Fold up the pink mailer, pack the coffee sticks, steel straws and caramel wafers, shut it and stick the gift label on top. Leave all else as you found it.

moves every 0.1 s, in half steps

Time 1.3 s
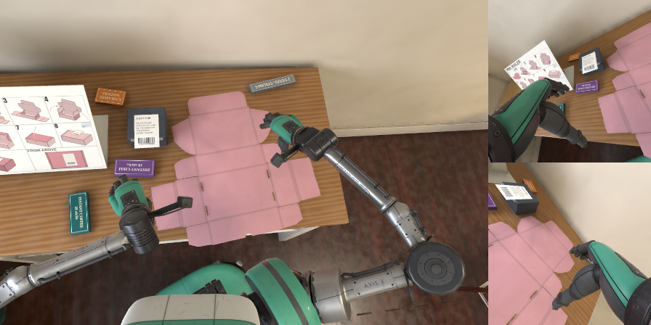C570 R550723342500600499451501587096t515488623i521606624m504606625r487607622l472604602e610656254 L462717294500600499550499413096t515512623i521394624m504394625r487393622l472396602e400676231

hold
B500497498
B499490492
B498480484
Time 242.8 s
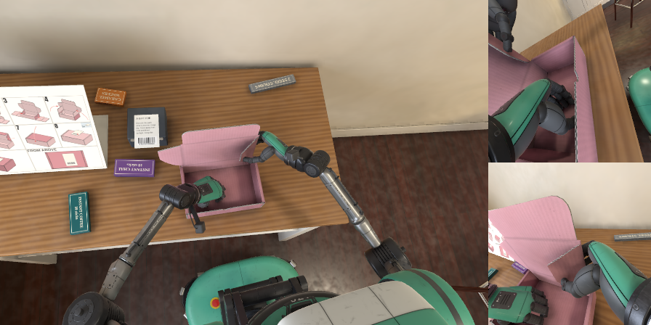C570 R530739338424562481476500597032t514527623i521572625m504575625r487573622l472574610e628729262 L507772307502600493415499447025t515473624i521434625m504433624r488432622l472430609e446706228

R490502507t501500500 Lt500499501i500498501m498481507
R492502508t501502500i500498500 Li500498501
R493502509i500498500m500498500r500498500l500498500 Li500497501
R493502509t501503500 Lm499482506
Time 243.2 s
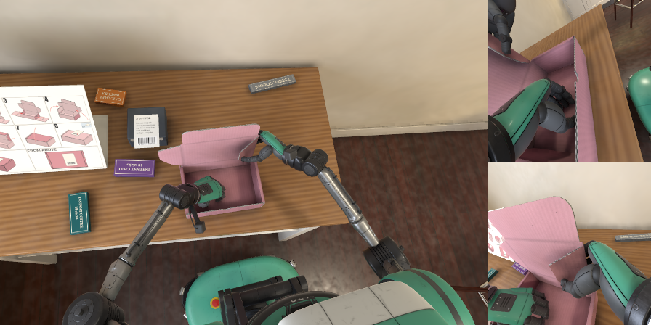C570 R529738339424562481476500597029t514526623i521569625m504572625r487568621l472570610e627729263 L507772307502600493415498447024t515472625i521434626m504433625r488432622l472430609e446706228

R493502509t501503500i500498500m500498500r500498500l500498500
R493502509t501504499m500498500r500498500 Lt500501500
R495502509t501505499i500498500m500498500l500498500 Li500497500
R497502510t502506499i500497500m500498500r500498500
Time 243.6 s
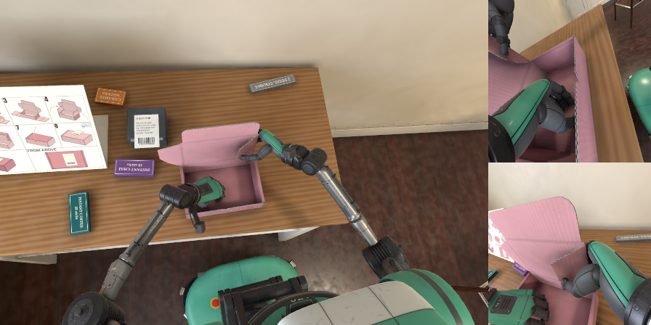C570 R528738339424562481476500597025t514528623i521567625m504569625r487566621l472568610e626729263 L507772307502600493415498447025t515473625i521433625m504433625r488432622l472430609e446706228

Rt502506499m500498500
R497504510t502507499i500496500m500498500l500498500 Lt500501500
Rt501508498i500496499m500497500r500498500
Rt501509498i500495499m500497500l501498500 Lt500502500
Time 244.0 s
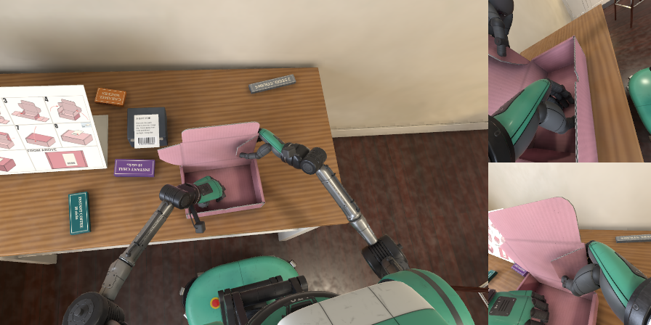C570 R528738340424562481476500597018t515533623i521564625m504566625r487564621l472566610e625728264 L507772307502600493415499447026t515473624i521432625m504433625r488432622l472430609e446706228

Rt500509498i500495499m500497500r500497500l501498500 Li500499500m499482506
Rt500509498i500494499m500497500l500498500
Rt500509497i500493498m500497499r500498500l500497500 Lm499482506
Rt500508498i500493498m500496499r500498500
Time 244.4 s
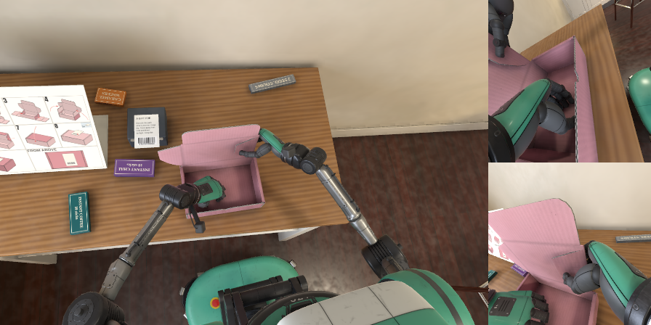C570 R528738340424562481476500597008t515539621i521561624m504563624r487561621l472563610e625728264 L507772307503600493415499447026t515473624i521432625m504433625r488432622l472430609e446706228

Ri499493498r500498500l500497500 Li500500501
Rr500498500
Rt500507498i499493498m500498500r500498500l500498500
R500504506r500498500
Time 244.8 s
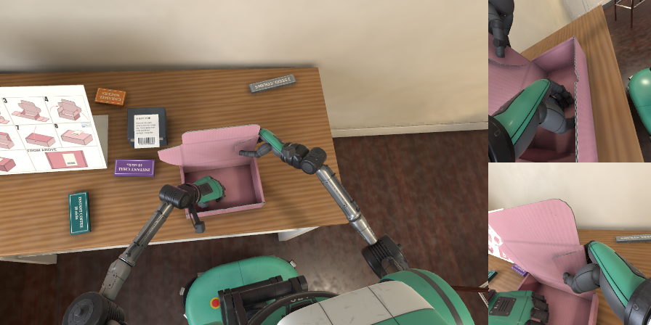C570 R528738340424562481476500597006t515539622i520560624m504560624r487559621l472561610e625728264 L507772307503600493415499447026t515474624i521432626m504433625r488432622l472430609e446706228

R502504509t500508498i500492498
Rt501510496i500491497m500498499l500499500 Lt499502500
Rt501514495i500489497m500497499r500499500 Li500500499m498482506
Rt501518493i500488496m500496499
Rt501518492i499487495
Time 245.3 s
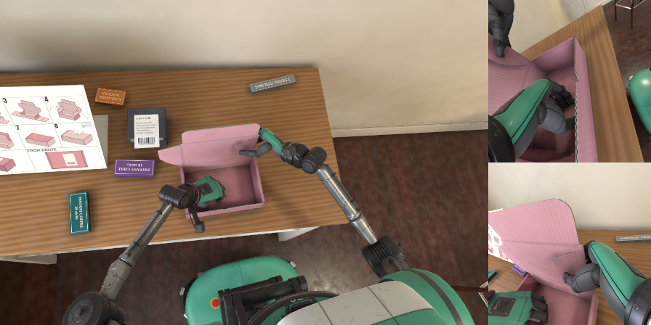C570 R528738340424562481476500597005t516540622i521559625m504559624r487558622l472559610e625728264 L507772307503600493415499447027t515474624i521432625m504433625r488432622l472430609e446706228

Rt500510496i499493497m500498499
Rt500501500i500499500m500500499
Rt500499500i500501500m500501500r500501500l500501500 Lm499482506
Rt500498500i500502500m500502500r500502500l500502500
Rt500498499m500503500r500503500l500503500 Lt500500501
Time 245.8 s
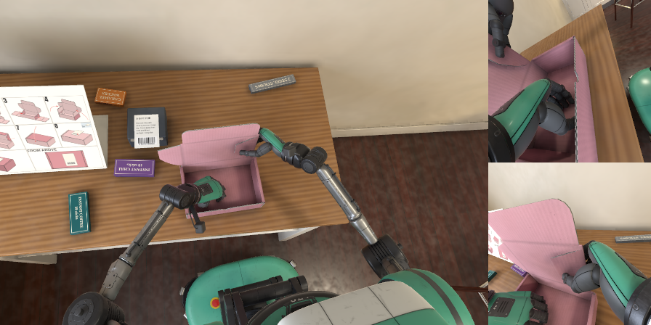C570 R529738340424562481476500597008t516537623i521561625m504560624r487558622l472560610e626728264 L507772307503600494415499447027t515475624i521432625m504433624r488432622l472430609e446706228

Rt500498500i500503500m500504500r500504500l500504500
Rt499499500i500502500m500502500
Ri500501500
R507504506t499496500i500502500m500502500r500505500l500504500
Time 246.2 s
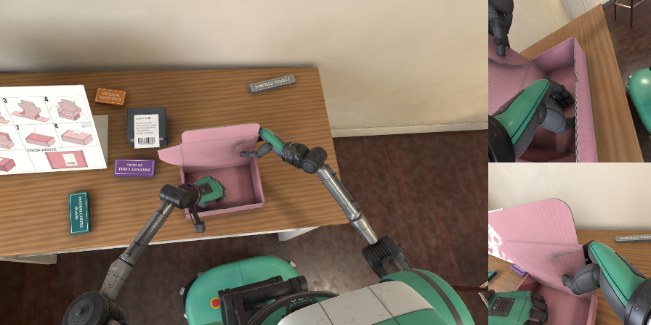C570 R529738340424562481476500597014t516534623i521564625m504563624r487562622l472564610e626728264 L507772307502600493415498447026t515474625i521432625m504433625r488432622l472430609e446706228

R524502511t499493500i500503500m500503501r500506500l500507500
R538502513t499490500i500505500m500505501r500507500l500508500
R544502514t500491500i500505500m500505501
R550500514t500492501i500504501m500505501r500504500l500504500 Lt500500499m499483506
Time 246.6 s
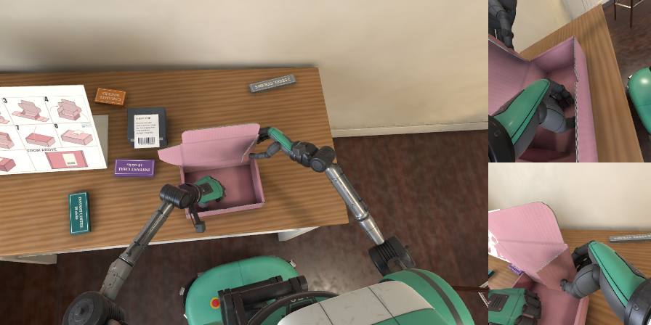C570 R536738342424562481476500597029t514524623i521568625m504568625r487569622l472572610e631727263 L507772307502600493415498447026t515474625i521432625m504433625r488432622l472430609e446706228

R563500512t500494501
R574500510t500499501i500502501m500503501r500502500
R578502510t501502500i500502500m500502500
R562500509
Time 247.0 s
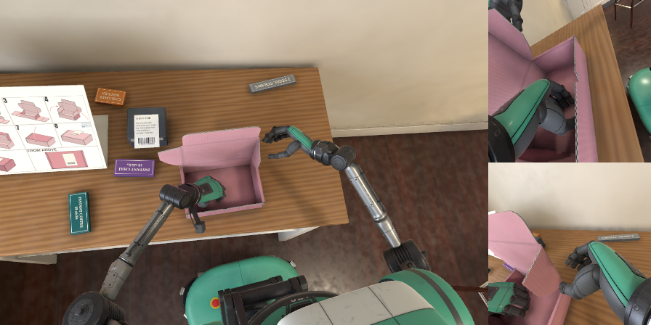C570 R552738343424562481476500597037t515520624i521571626m504572626r487572622l472574610e641725260 L507772307502600493415499447027t515475624i521432625m504433624r488432622l472430609e446706228

R529502506
Rt500501500
hold
L493532494t500499501
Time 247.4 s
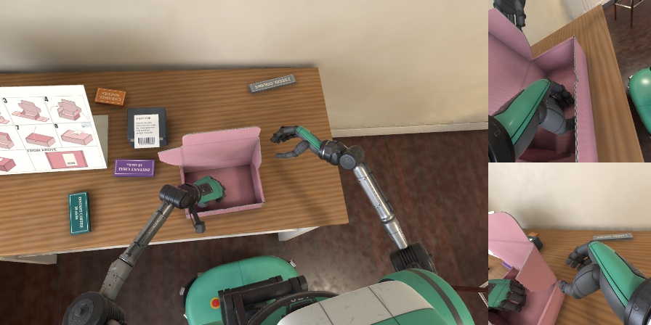C570 R555738343424562481476500597036t515521624i521572626m504572625r487572622l472574610e643724259 L507772307503600494415499447027t515475624i521432625m504433624r488432622l472430609e446706228

hold
R499502504501498498500i500499500 L493528494t500498501
R502500492507492490500 L491496495495502503500
R505498476512484479500 L489454495499502504500t501502500i500498501m499481506r500498500l500498500
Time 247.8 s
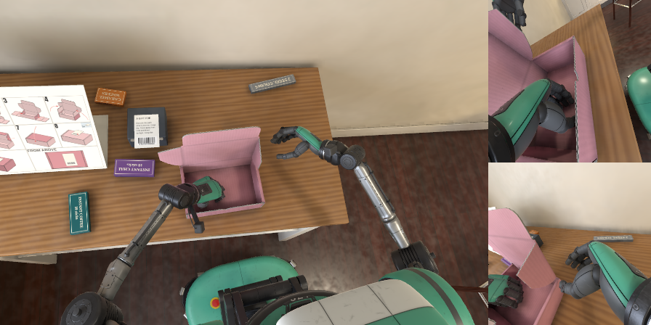C570 R556738342428566480472498596035t515522624i521572626m504572625r487572622l472574610e644723259 L506770306501600493415497448030t515473625i521432625m503423629r488432622l472430609e445705228

R508498465516480473500m500499500 L490418499503500503500t500503499
R509494461518480472500m501500500 L486402498505498504500t500502499i500500501m500506498r500499500l500499500
R509494459518480472500t500501500m500499500 L472410490503494503500t500502500i500499500m501514496r500499500l500499500
R509496461518478472500r500499500l500499500 L454420487501488502500t500501500m501513495
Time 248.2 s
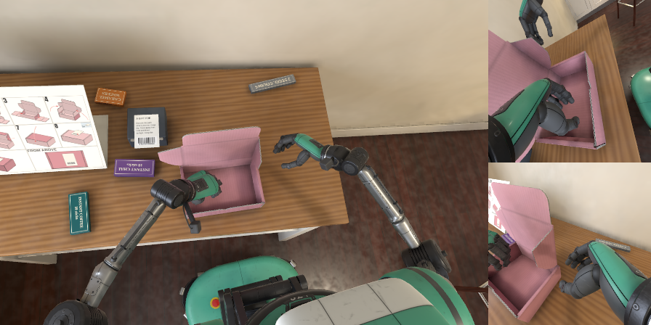C570 R559737334446582480457493590035t515522624i521571626m504572625r487572622l472574610e650719260 L501751305499600496417497445033t515476624i521431626m504426628r488430622l472428609e440698225

R506498462516478471500 L438434485500482500500m501507496
R506496462516478471500i500499500m500499500 L428446484499480498500
R507496460518478472500 L425458487493478494500m500501500
R507496460518478472500t500501500 L426470491488476490500
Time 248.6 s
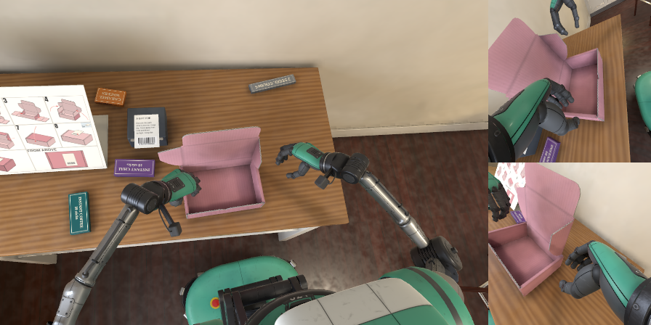C570 R561737326468594485441493581033t515522624i521571626m504571625r487571622l472573610e654715261 L486740303502600494426498432031t515476624i521430626m504430625r488430622l472428609e433688215

R507498460516480471500 L426480496485474485500
R509498461516480471500 L428488498484474483500
R506498462516478473500 L427492500484476483500
R501498461516478473500 L429494501484476483500
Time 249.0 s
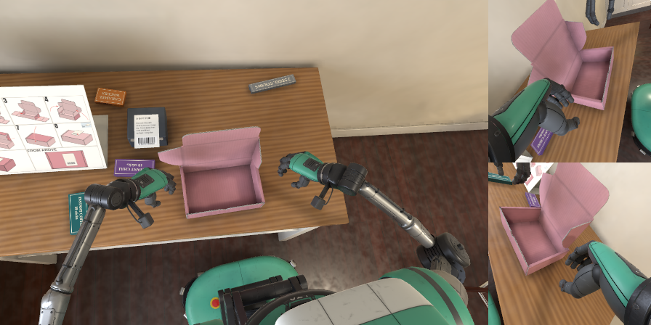C570 R563737318490599494428497570032t515523624i521570626m504570625r487571622l472573610e657711263 L471737302517597485440497420031t515476624i521430626m504430625r488430622l472428609e431683210

R480502459514482479500 L454498500489484489500
R458506459511486484500
R430510455505490491500 L500500500
R408512457501492498500
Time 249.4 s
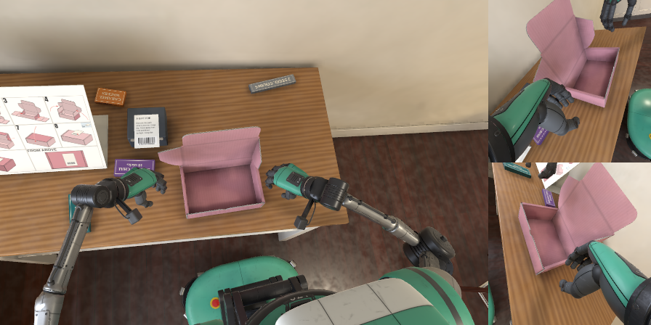C570 R552738309500600500422500562032t515523624i521570626m504570625r487571622l472573610e650715267 L467737302521596482444497417031t515476624i521430626m504430625r488430622l472428609e431683210

R400518480500492500500
R399522503500492500500t500499500i500501500m500501500
R412528517500492500500
R428534521499492502500t500498500i500502500m500502500r500502500l501502500 L500500500
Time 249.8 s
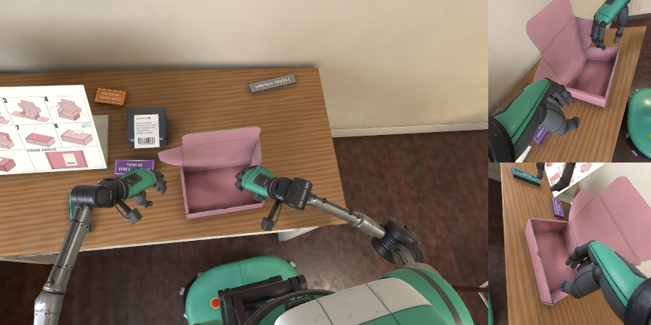C570 R532744310501600500418501558034t515522624i521571626m504571625r487571622l472573610e631721273 L467737302521596482444497417031t515476624i521430626m504430625r488430622l472428609e431683210

R452542524499492502500t500497500i500502500m500502500r500503500l501503500
R471548523501492502500t500501500i500499500m500499500r501500500l500500499
R484556518501494502500t500501500m500499500r500499500
R493562510t500502500i500497500m500498500r500498500l500500499
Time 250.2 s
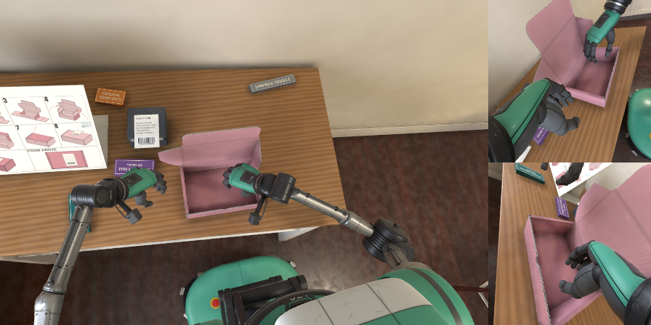C570 R526755314501600500415501553034t515522624i521571626m504571625r487572622l472573609e625722274 L467737302521596482444497417031t515476624i521430626m504430625r488430622l472428609e431683210

R496566505t500503500r500497500l500497500
R498568501t501512497i500493498m500497499r500495500l500495500
R498568499t500503500i500496500m500496500
R498564499t500502500i500498500m500499500r500497500
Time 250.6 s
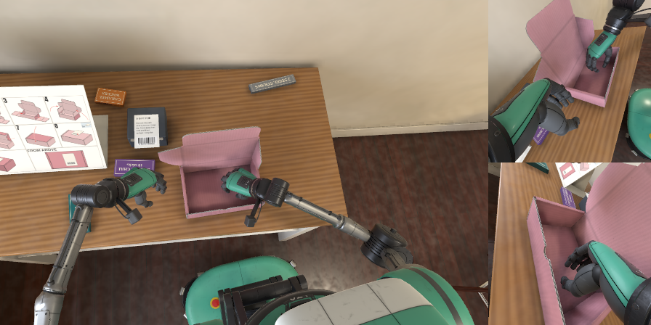C570 R526769314500600500415501553023t516529623i521566625m504568625r487567622l472569609e624725270 L467737302521596482444497417031t515476624i521430626m504430625r488430622l472428609e431683210

R498542499t501512497i500493498m500496499
Rt499500501i500499500m500498500
Rt500508498i500495499m500497499
Rt501512496i500493498m500495499
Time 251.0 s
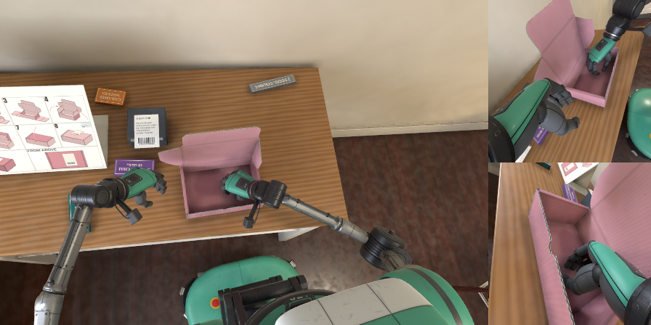C570 R525772314500600500415500553014t516535623i521562624m504565624r487566622l472569609e624726269 L467737302521596482444497417031t515476624i521430626m504430625r488430622l472428609e431682210

Rt501512496i500493498
Rt499491503i500506502m500501502
R502498499m500504502 L501498498
R503496497 L503496497
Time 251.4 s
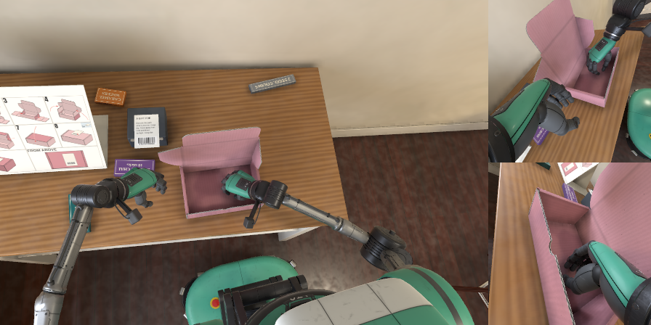C570 R526772314500600500415500553017t515533624i521564625m504565625r487566622l472569609e624726269 L467736302521596482444497417031t515476624i521430626m504430625r488430622l472428609e431682209

R501500496t499493501i500505501
Rt500495501
Rt500495501i500501500
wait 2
R502508499t500496500i500499500
R502514499
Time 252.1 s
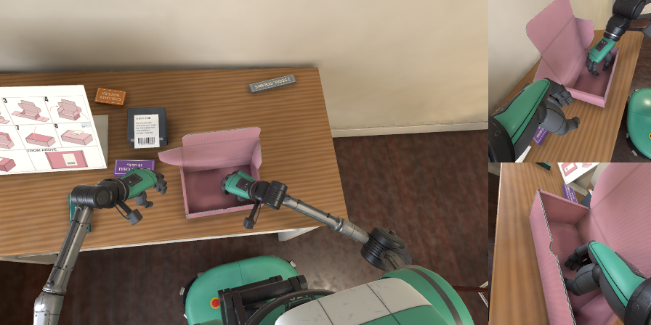C570 R525772313500600500415500553023t515528624i521566626m504566626r487566622l472569609e624726269 L467736302521596482444497417031t515476624i521430626m504430625r488430622l472428609e431682209

R502518499t501496500
R502524499
R502528499
R504532499t501497501
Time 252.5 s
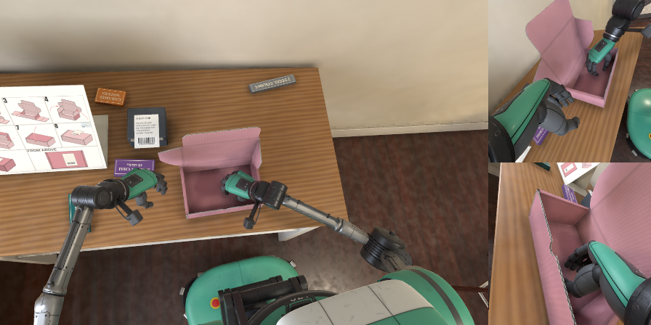C570 R525772313499600500415499553024t514527624i521565625m504566625r487566622l472569609e624726269 L468736301520596482444497417031t515476624i521430626m504430625r488430622l472428609e431682209

Ri500501500
R505532497t501498502
Ri500502500
Rt502499502
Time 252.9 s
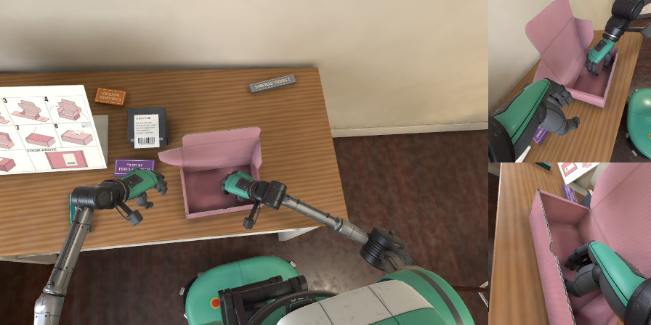C570 R525772313500600500415500553024t514527624i521566625m504566625r487566622l472569609e624726269 L468736301520596482444497417031t515476624i521430626m504430625r488430622l472428609e431682209

L498502506501498498500
R504536499 L492502521496486491500e500500506
Ri500499500 L486504535494476484500
L483504545493470479500
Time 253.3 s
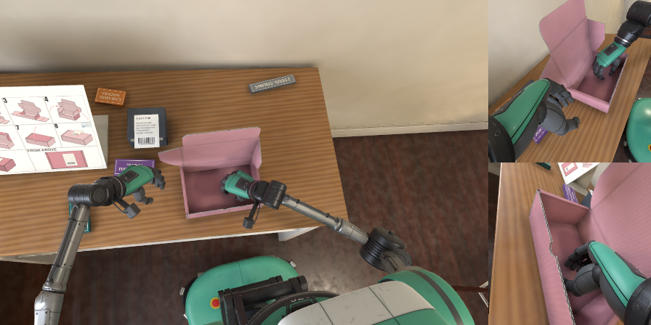C570 R525772313500600500415500553024t514527624i521566625m504566625r487566622l472569609e623726269 L467736305530594483454499411031t515476624i521430626m504430625r488430622l472428609e431683211

L485506546494470477500
Rt503499501 L485506546494470477500
L484508543494470477500
L482508543496470476500
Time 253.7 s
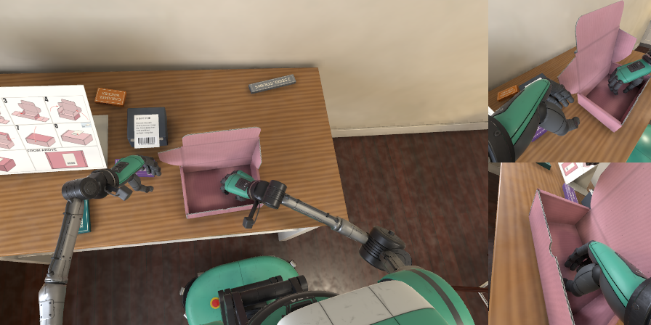C570 R525772313500600500415500553024t514527624i521565625m504566625r487566622l472569609e623726269 L464737314549586488475500403031t515476624i521430626m504430625r488430622l472428609e433687215

R505536497 L481506545497472474500
Rt503500501 L481506545497474474500
L480508542497474474500
L479510544497474474500
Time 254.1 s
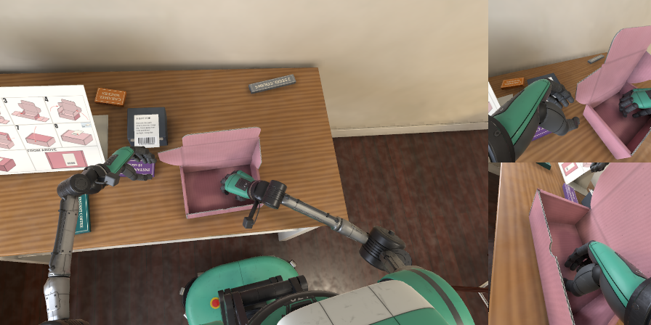C570 R525772313500600500415500553024t514527624i521565625m504566625r487566622l472569609e623726269 L461738323566575497495501400031t515476624i521430626m504430625r488430622l472428609e435692218

L481510553497474472500
L481510574499476475500
L490512587500478477500t500501500m500499500r500499500l500499500
Rt504500501 L532510569502486486500e523516544
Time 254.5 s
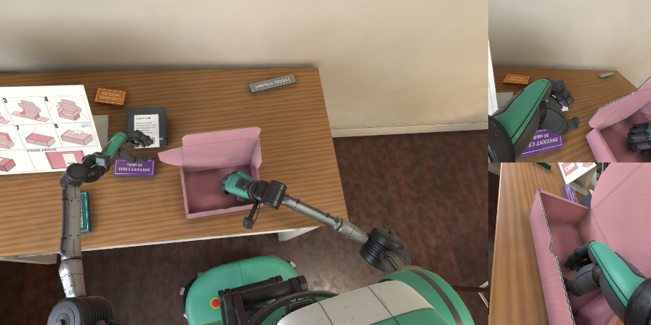C570 R525772313500600500415500553024t514527624i521565625m504566625r487566622l472569609e623726269 L460739339578562509511500401032t515476624i521430626m504430625r488429622l472427609e441698229

L569508534t500503500i500498500m500497500r500497500l500497500
L559506490t500504500i500497500m500497500r500497500l501497500
L526502458t500502500
L510504449t500505500i500495500m500496500r500496500l500496500
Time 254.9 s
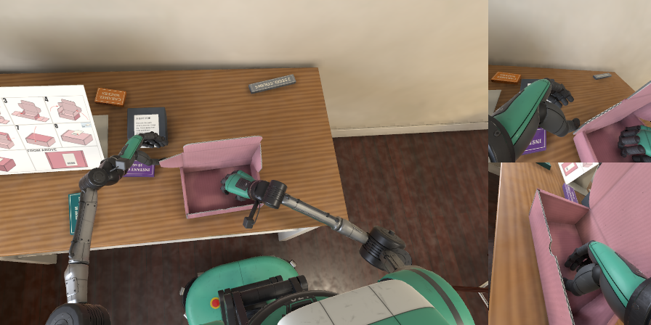C570 R525772313500600500415500553023t515528625i521565625m504566625r487566622l472569609e623726269 L470740335578562510513501401037t515479624i521427626m504427626r488426622l473424609e440698225

R505534497500500500500 L512504456t500504500i500498500m500498500r500498500l500498500
L520504464t500509500i500495500m500495500r500495500l500495500
L528502473t500506501i500499500m500499500r500499500l500499500
L540502482t501514501i500494500m500494500r500494500l500494500
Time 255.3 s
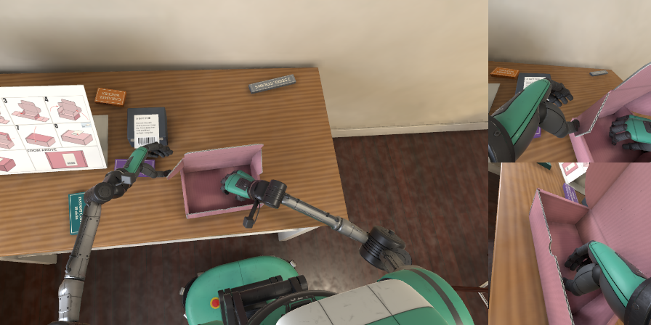C570 R525772313501600499415501553023t515528625i521565625m504566625r487566622l472569609e623726269 L475740327578562510513501401044t513481624i521423626m504423626r488422622l472420609e437696217

L552502494t502510501i500499500m500499500r500499500l500499500
L562498509t503512500i500496500m500496500r500496500l500497500
L565496518t504506500i500501500m500501500r500501500l500501500
L555498520e504498524
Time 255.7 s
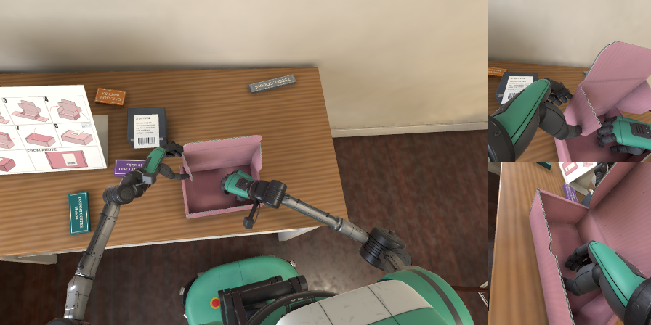C570 R525772313501600499415501553023t515528625i521565625m504566625r487566622l472569609e623726269 L488739328578562510512500401057t514492624i521420626m504420626r488419622l472418610e437697218

L536498519t503498500i500503500m500503500r500503500
L523498515t501500500i500504500m500504500r500504500l500504500
R503534497 L517502513t501492499i500504499m500502499r500506500l500506500
L511500511t501492500
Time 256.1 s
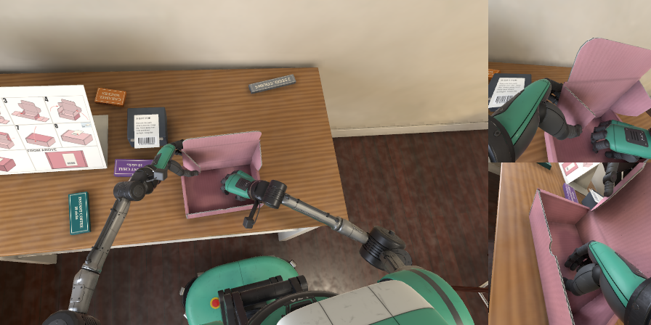C570 R525772313501600499415501553023t515528625i521565625m504566625r487566622l472569609e623726269 L493739331578562510512500401050t514489624i521425625m504424625r488425622l472423610e438696221

L507500510t501490500i500503500m500502500r500505500l500505500
L506502510t501492500i500503500m500503500r500504500l500504500
L504502509i500504500m500504500r500504500l500504500
L502502509t501494500i500504500m500504500r500504500l500504500
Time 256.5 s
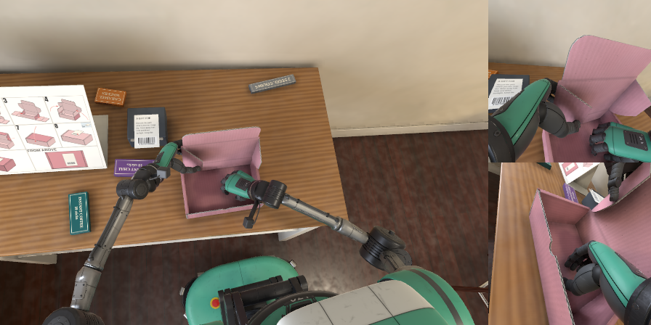C570 R525772313501600499415501553023t515528625i521565625m504566625r487566622l472569609e623726269 L494739332578562510512500401039t514482624i521428625m504427625r488430622l472428610e438697222

L502500509t501494500i500504500m500504500r500504500l500504500
L502500509i500504500m500504500r500504500l500504500
L500502508t501494499i500504499m500504499r500504500l500504500
L498502508t501494499i500504500m500504500r500504500l500504500
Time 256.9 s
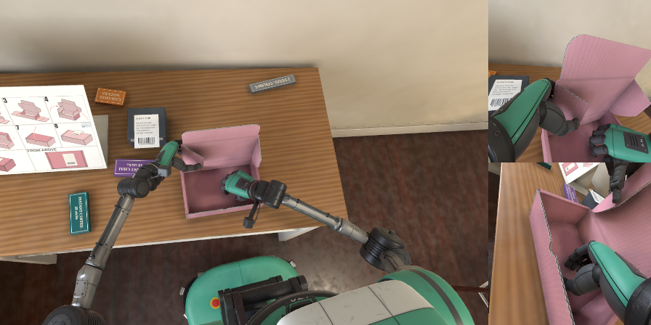C570 R525772313501600499415501553023t515528625i521565625m504566625r487566622l472569609e623726269 L494738332578562510512500401030t514478624i521433625m504432625r488435622l472433610e439697223

Rt503499500 L498502508t501494499i500503500m500503500r500503500l500504500
L497502510t501494499i500504500m500503500r500503500
Lt501492499i500505499m500503500r500503500l500503500
Lt501491499i500505499m500503500
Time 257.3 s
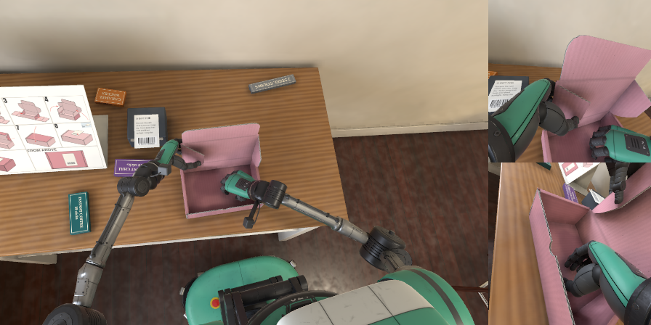C570 R525772313500600500415500553023t515527624i521565625m504566625r487566622l472569609e623726269 L494738333578562510512500401023t515474624i521436625m504435625r488439622l472437610e439697224

R505534497 Lt501491499i500505499m500503500r500502500l500502500
Lt500490498i500507498m500504499r500503500l501503500
Ri500501500 L497502503t500490497i499508498m500504499
Rt503500501 Lt500490497i499509498m500504499r500503500l500503500
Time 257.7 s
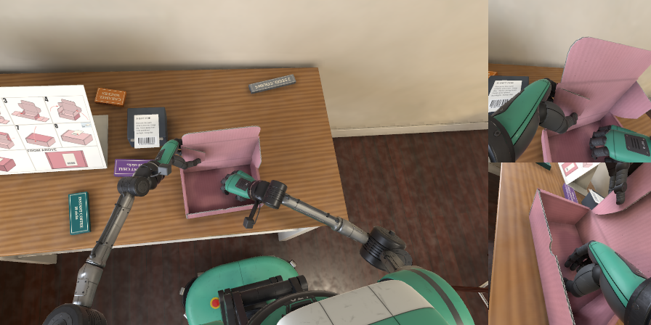C570 R525772313500600500415500553023t515528624i521565625m504566625r487566622l472569609e624726269 L494738333578562510512501401011t515466622i521440624m504440624r488442622l473440610e439697224

Lt500492498i499508498m500503500
Rt503500502i500501501 Lt501492498i500508498m500503500r500502500l500502500
Li500508498m500503500r500503499l500502500
Lt500493498l500503500
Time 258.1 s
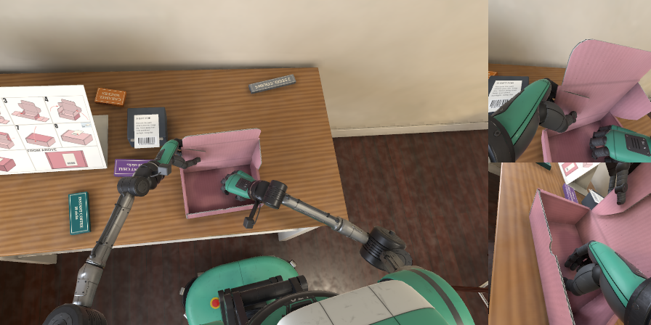C570 R525772313500600500415500553023t515528625i521566626m504566625r487566622l472569609e624726269 L494738333578562510512501401006t515464622i521444624m504443624r488444622l472442610e439697224

Ri501501500 Lt500490497i500509497m500503499
L496504505t501487495i500510496m500504498r500502500
L494506507t501484495i499512496m500505499r500503500l500502500
Lt501483494r500504499
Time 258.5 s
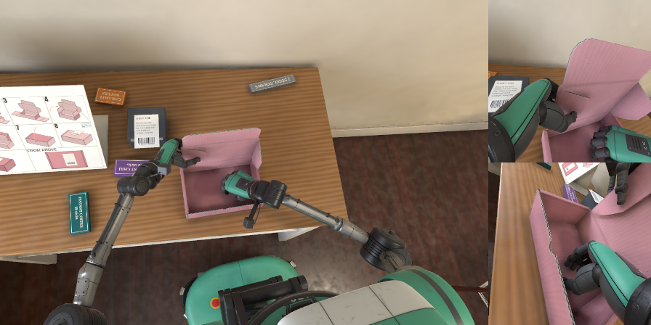C570 R525772313500600499415501553023t515529625i522566626m504566625r487566622l472569609e623726269 L494738334578562510512501401004t516464623i521444625m504445624r487446622l472445610e439697224

Rt503498501i499499500 Lt501482493i499513495m500505498
R502536499 Lt501480492i499515494m501507497r501504498l500502500
Lt501478491i499516493
Rt503498500 Lt500485495i499510496m500504498r500502499
Lt500496499i500502499m499501500r499500500l500499500
Lt500501500i501499500m499499500r499499500l500498500
Lt500501500i500498500m500498500r500498500l500497500
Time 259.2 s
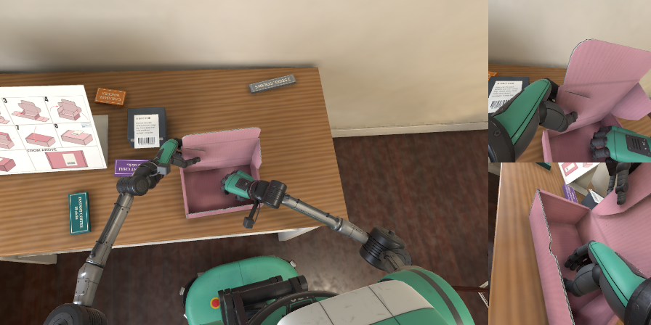C570 R525772314500600500415500553023t515527624i521565625m504566625r487566622l472569609e623726269 L494738334578562510512501401006t516465623i521443625m503444625r487446622l472446610e439697224

Ri500501500 Lt500502500i500498500m500497500r500497500l500496500
Lt500502500i500497500m500497500r500497500l500496500
Lt499505500i500492500m500492500r500492500l501494500
Rt503500501i501502500 Lt499507500r501491500l500493500
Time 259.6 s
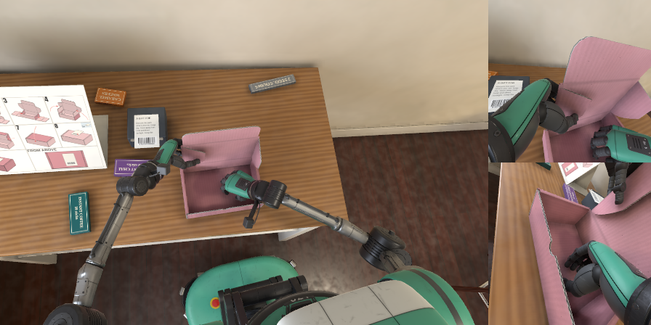C570 R525772314500600500415500553023t515527624i521565625m504566625r487566622l472569609e623726269 L494739334578562510512501401017t515470624i521438625m503439624r487440622l472440610e439697224

Lt499507500r501492500l500493500
Rm500499500 Lt500505501m500497501l500493500
L495502505t500505501i500498501m500497501r500496500l500493500
L477500500
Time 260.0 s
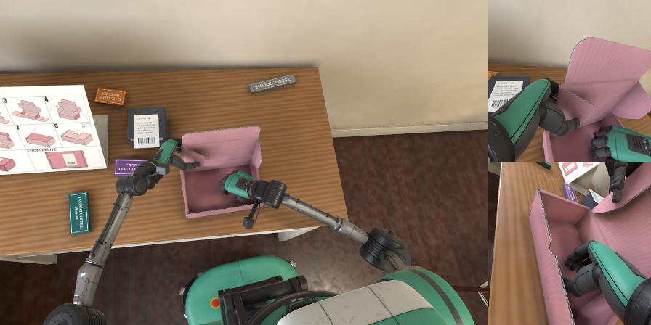C570 R525772314500600500415500553024t515527624i522566625m504566625r487566622l472569609e623726269 L493739334578562510512500401030t515479625i521433626m503434625r488433622l472431610e439697224

L459500497t500503500i500496500m500496500r500496500l500495500
Ri499500501 L451500497
L448500494t500501500i500497500m501497500r500497500l500497500
L437500488i500498500
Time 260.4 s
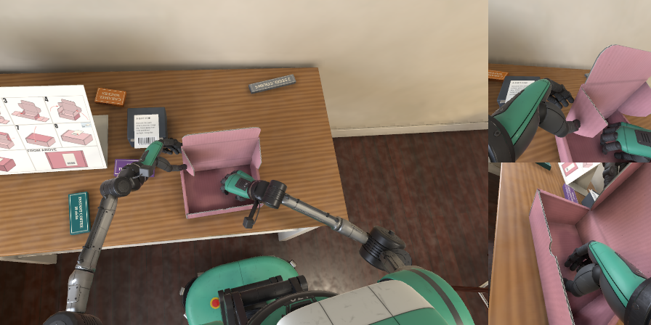C570 R525772313500600500415500553024t515527624i521565626m504565625r487566622l472569609e623726269 L482738331578562510512501401036t514481625i521430626m504430625r488429622l472427610e438697221

Rt503501501m500501500 L428500482t501499500i500498500m500498500r500498500l500498500
L423502478t501497500
L433502481
L461502491t500498500
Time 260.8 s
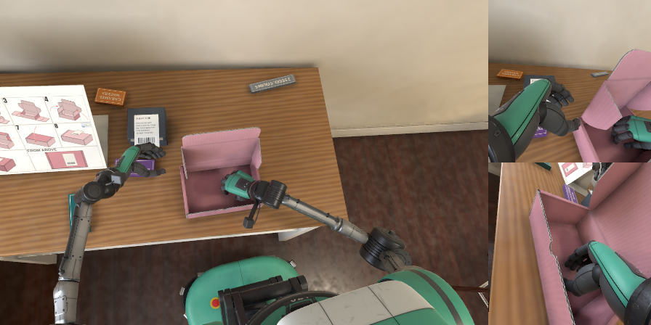C570 R525772313500600500415500553024t515527624i521566626m504566625r487566622l472569609e623726269 L468738327578562510513501401036t515479625i521428625m504428625r488427622l472426610e437695216

L487502501
Rt504501501
hold
Ri500500499
Rt504501501
L498504506
hold
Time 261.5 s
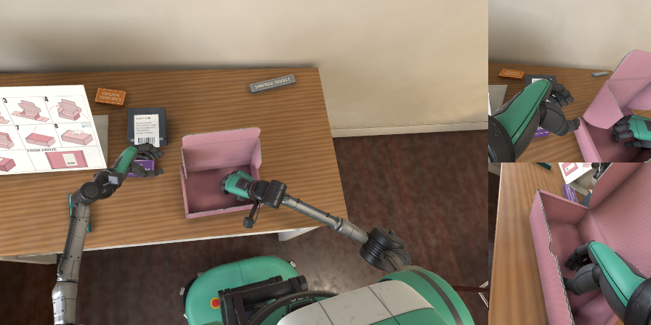C570 R525772313500600499415501553023t515528625i521566625m504566625r487566622l472569609e623726269 L468738327578562510512501401035t515479625i521428625m504428625r488427622l472426610e436695216

hold
R505496495t503500500 L493500494501508513500i500499500m500499500r500499500l500499500
R508456494t503498500i500502501m500502500r500502500l500502500 L488496484501518525500t500502500i500497500m500497500r500498500l500498500e488474497
R505416497503500505500t501494500i500504501m500503500r500503500l500503500 L487492480504522530500r500498500l500497500
